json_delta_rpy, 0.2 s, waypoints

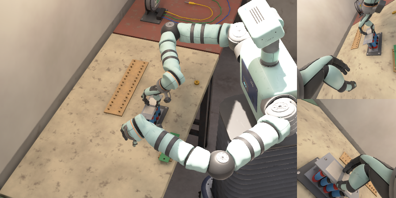R 477 -125 114, 0 -2 -100, 86 -50 2, 28, tips 13 15 104, 17 53 103, 3 60 104. L 592 122 194, 0 0 -100, -43 90 0, 30, tips 13 -18 104, 18 -61 106, 4 -60 106. Base. Camera 625 1115 1422, -8 -70 -71, -99 16 -5

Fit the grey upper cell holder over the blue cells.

{"right": {"position": {"x": 3.0, "y": 0.4, "z": 0.2}, "rotation": {"roll": -0.2, "pitch": -0.3, "yaw": -0.1}, "grip": 0.05, "thumb": {"thumb_x": 2.3, "thumb_y": 27.7, "thumb_z": -8.8}, "index": {"index_x": 0.0, "index_y": -6.0, "index_z": -2.0}, "middle": {"middle_x": 0.1, "middle_y": -5.0, "middle_z": -1.4}}, "left": {"position": {"x": -0.6, "y": 0.3, "z": 0.2}, "rotation": {"roll": 0.1, "pitch": 0.1, "yaw": 0.0}, "thumb": {"thumb_x": -0.1, "thumb_y": -0.2, "thumb_z": 0.0}, "index": {"index_x": -0.1, "index_y": -0.3, "index_z": 0.0}, "middle": {"middle_x": 0.0, "middle_y": -0.1, "middle_z": 0.0}}, "base": {"forward": -0.1, "left": -0.1, "turn_left": 0.0}}
